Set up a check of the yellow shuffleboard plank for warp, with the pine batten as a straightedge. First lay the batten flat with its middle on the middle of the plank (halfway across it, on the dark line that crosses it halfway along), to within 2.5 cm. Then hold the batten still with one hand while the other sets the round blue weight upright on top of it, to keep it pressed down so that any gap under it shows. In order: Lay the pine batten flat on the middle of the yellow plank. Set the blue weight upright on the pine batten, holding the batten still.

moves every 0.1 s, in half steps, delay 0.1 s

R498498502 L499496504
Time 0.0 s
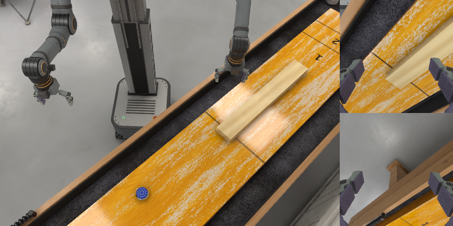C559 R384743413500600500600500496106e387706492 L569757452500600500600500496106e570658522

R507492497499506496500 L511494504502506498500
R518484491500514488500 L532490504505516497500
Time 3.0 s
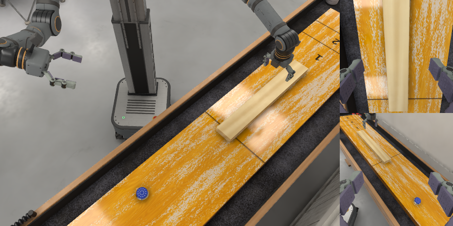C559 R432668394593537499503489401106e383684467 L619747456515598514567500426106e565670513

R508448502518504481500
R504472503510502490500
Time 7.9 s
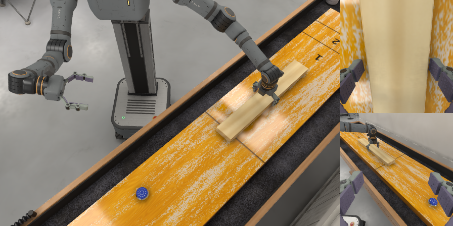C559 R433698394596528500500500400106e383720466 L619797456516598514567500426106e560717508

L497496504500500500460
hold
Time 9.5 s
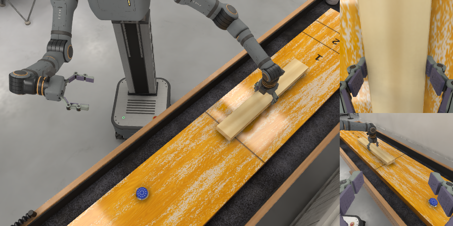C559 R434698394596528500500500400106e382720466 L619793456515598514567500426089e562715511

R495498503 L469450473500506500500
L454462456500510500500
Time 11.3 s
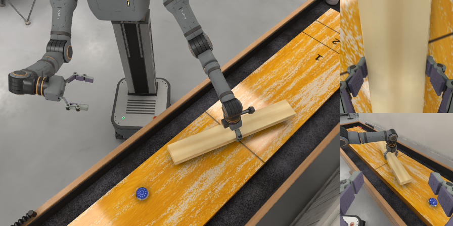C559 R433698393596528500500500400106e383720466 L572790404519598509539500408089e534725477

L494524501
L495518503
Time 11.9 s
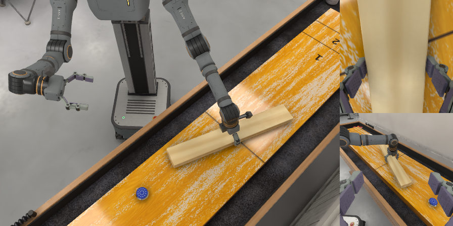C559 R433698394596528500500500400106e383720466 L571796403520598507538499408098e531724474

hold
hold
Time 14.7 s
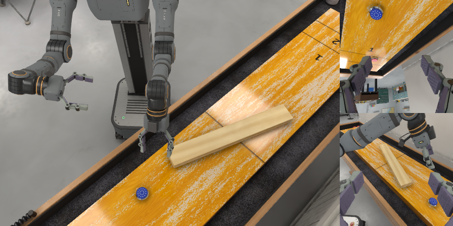C559 R433698394596528500500500400106e383720466 L487728352495583444597491479084e495717459

L413434458474476517500
L427444467477480514500
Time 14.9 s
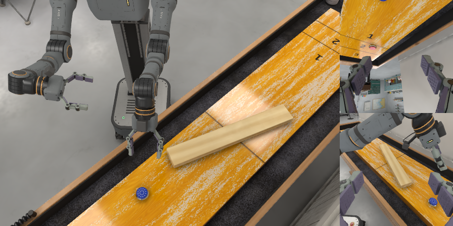C559 R433698394596527500500500400106e383720466 L478722347496578437599495488084e489713457

L455464481486488509500
L481482494
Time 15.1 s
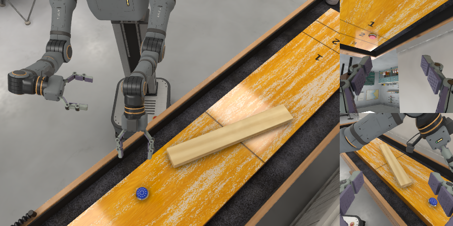C559 R433698394596527500500500400106e383720466 L471717344497573432600499494084e484710457

hold
hold
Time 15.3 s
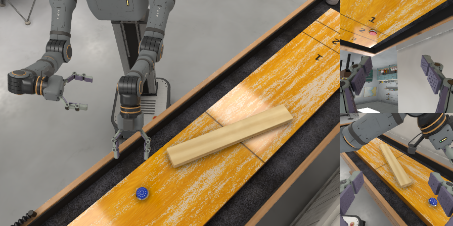C559 R433698394596527500500500400106e383720466 L470716344497572431600500496084e482709457

hold
hold
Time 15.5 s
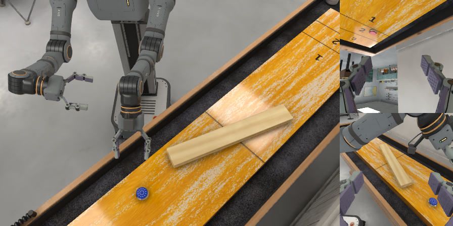C559 R433698394596527500500500400106e383720466 L470716344497572431600500496084e482709457

hold
L502500502
L504500503
L504500503
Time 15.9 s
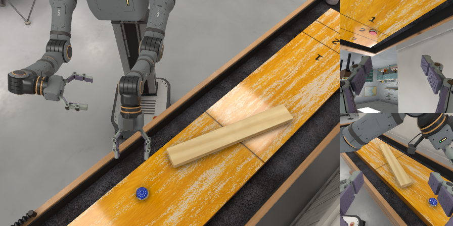C559 R433698394596527500500500400106e383720466 L470716343497572431600500495084e482709457

hold
hold
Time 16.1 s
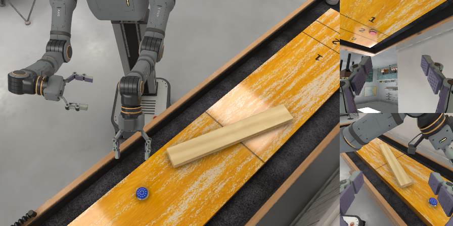C559 R433698394596527500500500400106e383720466 L470717343497572431600500495084e483709457

L501498504
R499502504 L501502504
R501510504e500508498 L501510504e500508498
R502520502e500520498 L502520502e500518498
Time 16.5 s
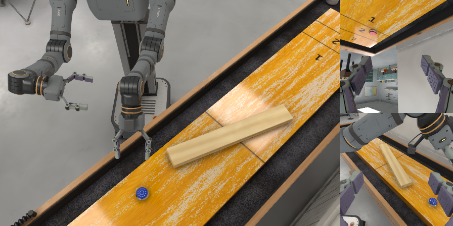C559 R433698394596527500500500400106e383720466 L470717344497572431600500495084e483710457

R502530502e501530496 L502530502e501528496
R500538502e501538496 L500538502e501536496
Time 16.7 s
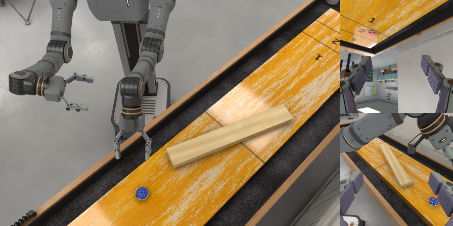C559 R433700394596527500500500400106e383722466 L470719344497572431600500495084e483712457

R500546502e500546498 L500546502e500544498
R499554504e500550500 L499554504e500550500
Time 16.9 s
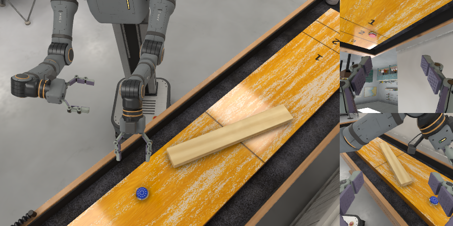C559 R433704394596527500500500400106e383726466 L471722343497572431600500495084e483715457

R500560502e500552502 L501558504e500552500
R502558502e500550500 L501558504e500552500
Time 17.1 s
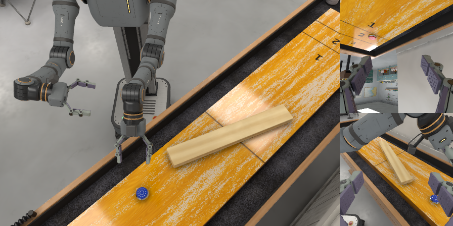C559 R433709394596527500500500400106e383731466 L470728343497572431600500495084e483720457

R502552502e500548498 L502552502e500548498
R501550504e500548498 L502550502e500546498
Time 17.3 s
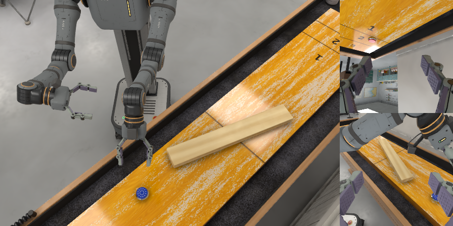C559 R433715394596527500500500400106e383736466 L470733344497572431600500495084e483726457

R499546504e500546498 L500546502e500544498
R499548504e500546498 L499546504e500546498
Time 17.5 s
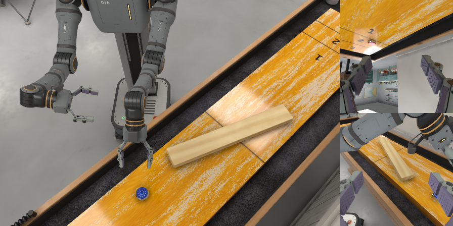C559 R433719394596527500500500400106e383741466 L471738343497572431600500495084e483730457

R500548502e500546498 L500546502e500546498
R502550502e500548498 L502550502e500548498
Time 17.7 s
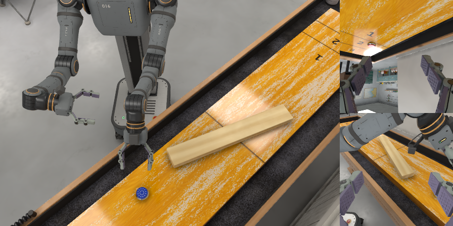C559 R433724394596527500500500400106e383745467 L470743344497572431600500495084e483735457

R502550502e500548498 L502552502e500548498
R502548502e500546498 L502548502e500546498
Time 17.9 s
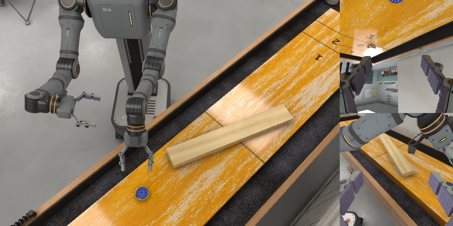C559 R433729394596527500500500400106e383750467 L470748343497572431600500495084e483740457

R502548502e500546498 L499546504e500546498
R499548504e500548498 L499546504e500546498
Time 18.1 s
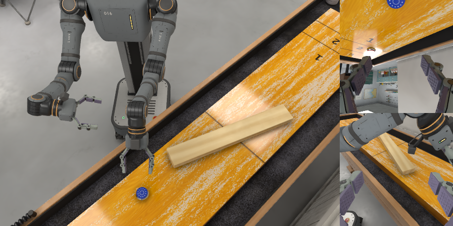C559 R433734394596527500500500400106e383755467 L470753343497572431600500495084e483744457

R499550504e500548498 L499550504e500548498
R500546502e500546498 L502548502e500546498
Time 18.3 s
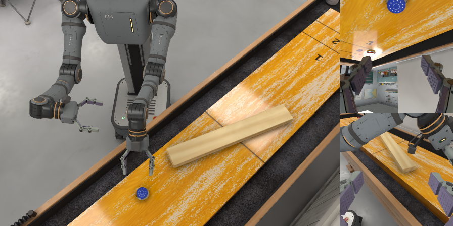C559 R433738394596527500500500400106e383760467 L470757344497572431600500495084e483749457

R502546502e500546498 L502546502e500546498
R502548502e500548498 L502548502e500546498
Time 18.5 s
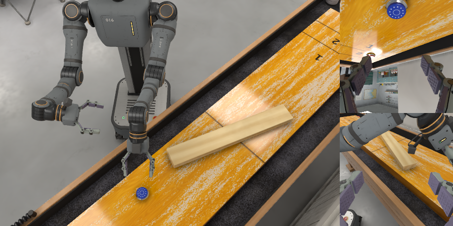C559 R433743394596527500500500400106e383765467 L470762344497572431600500495084e483754457

R502548502e500548498 L502548502e500546498
R500548502e500548498 L500548502e500546498
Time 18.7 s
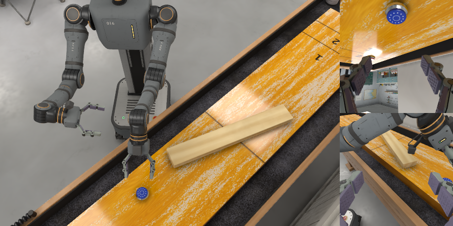C559 R433748394596527500500500400106e383769466 L470766344497572431600500495084e483759457

R500550502e500548498 L500548502e500548498
R500550502e500550498 L499550504e500550500
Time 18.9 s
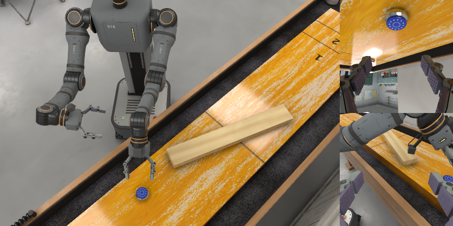C559 R433752394596527500500500400106e383774466 L470771343497572431600500495084e483763457

R500552502e500550500 L501552504e500550500
R502548502e500548498 L502548502e500546498
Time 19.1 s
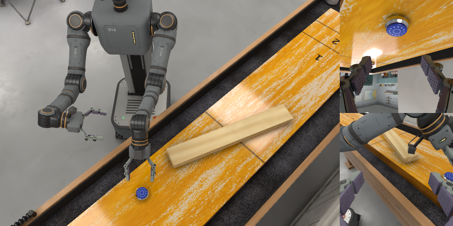C559 R433757394596527500500500400106e383779466 L470776344497572431600500495084e483768457

R501544504e500546498 L502542502e500544498
R501534504e501542496 L500534502e501540496
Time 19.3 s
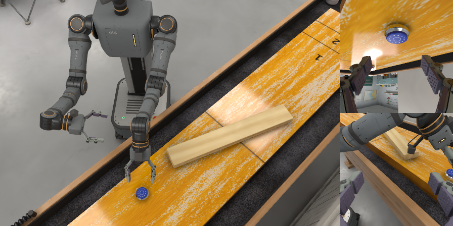C559 R433762394596527500500500400106e383783466 L470781344497572431600500495084e483773457

R500524502e499530496 L500524502e501530496
R500514502 L500514502
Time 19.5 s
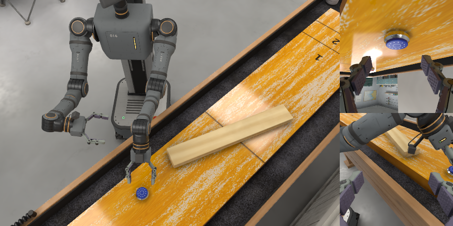C559 R433766394596527500500500400106e383788466 L471785344497572431600500495084e483777457

hold
hold
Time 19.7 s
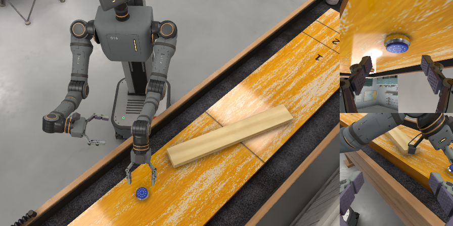C559 R433768394596527500500500400106e383790466 L470786343497572431600500495084e483779456

L501500504
hold
hold
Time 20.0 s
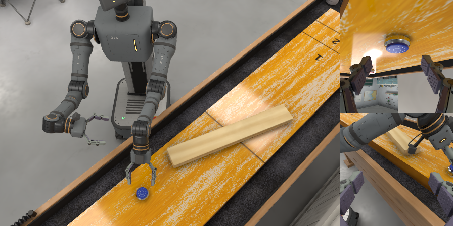C559 R433768394596527500500500400106e383790466 L470787344497572431600500495084e483779457

hold
L500512492
L500526480
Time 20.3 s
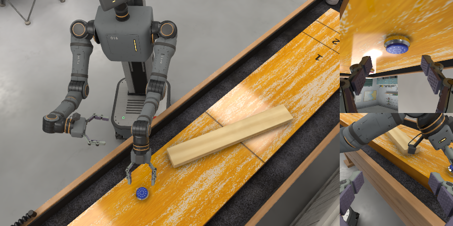C559 R433768394596527500500500400106e383790466 L470787344497572431600500495084e483779457

L502536472
L502536472
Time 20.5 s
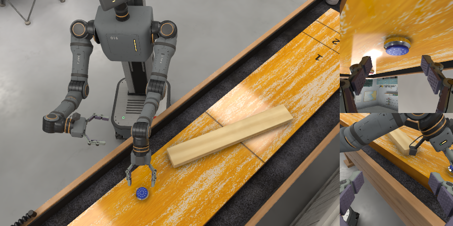C559 R433768394596527500500500400106e383790466 L470789342497572431600500495084e483778456

L500530480
L501520486
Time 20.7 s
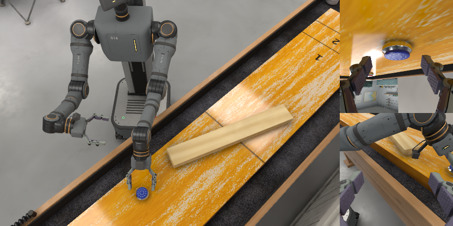C559 R433768394596527500500500400106e383790466 L470793339497572431600500495084e484776455

L501510494
hold
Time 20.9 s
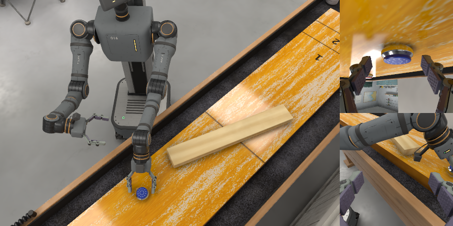C559 R433768394596527500500500400106e383790466 L470795337497572431600500495084e484775454

hold
L502496502498500500460
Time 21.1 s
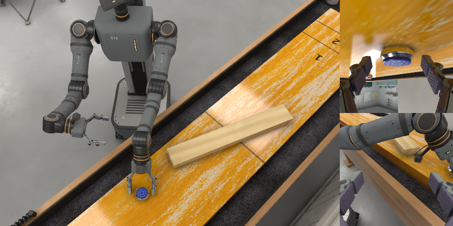C559 R433768394596527500500500400106e383790466 L470796337497572431600500495084e484775454

L502498502498500500460
L502498502500500500460
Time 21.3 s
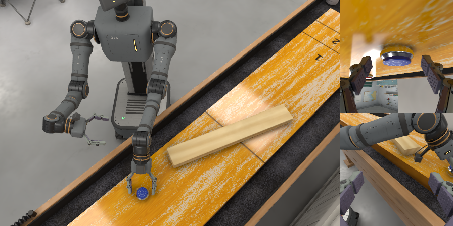C559 R433768394596527500500500400106e383790466 L470796336497572430600500495084e484775454

hold
L499498504500500500460
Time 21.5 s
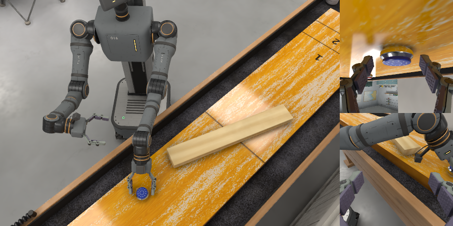C559 R433768394596527500500500400106e383790466 L470796336497572431600500495075e484775454

L499498504500500500460
L499498504500500500460
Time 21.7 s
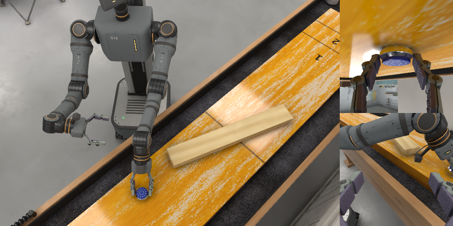C559 R433768394596527500500500400106e383790466 L470796336497572431600500495057e484775454

L501498504500500500490
L501498504500500500490
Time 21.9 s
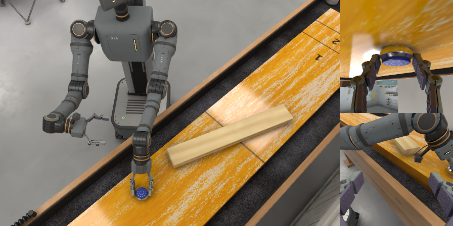C559 R433768394596527500500500400106e383790466 L470796336497572431600500495057e484775454

L502498502500500500490
hold
